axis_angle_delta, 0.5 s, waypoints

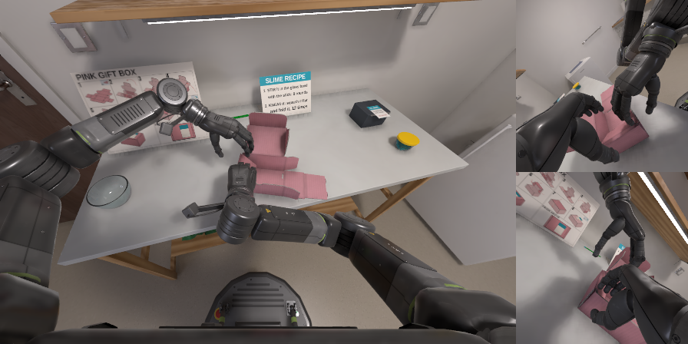R 417 63 878, 42 3 -91, 91 3 42, 40, tips 15 19 124, 21 74 126, 4 75 126, -13 75 122, -27 77 110. L 490 75 938, -4 -24 -97, 14 96 -24, 79, tips 15 2 125, 21 -90 125, 5 -94 125, -12 -95 122, -28 -97 106. Base. Head 0 48. Camera 109 1 1330, 61 0 -79, 0 -100 0

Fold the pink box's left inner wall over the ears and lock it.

right position: 0.0 0.0 -0.7; rotation: -0.45 0.89 0.05 1.3; gripper: 3.8; thumb: 0.0 0.0 0.0; index: 0.0 -0.4 -0.1; middle: 0.0 -0.1 0.0; little: 0.0 0.0 0.0
left position: 0.3 -2.2 -4.1; rotation: -0.61 0.01 -0.79 2.5; gripper: 5.7; thumb: 0.0 -1.3 0.0; index: 0.0 0.8 0.0; middle: -0.1 1.2 0.0; ring: 0.0 1.2 0.0; little: 0.0 1.2 0.3
base: 0.0 0.0 0.0
head: 0.1 0.1
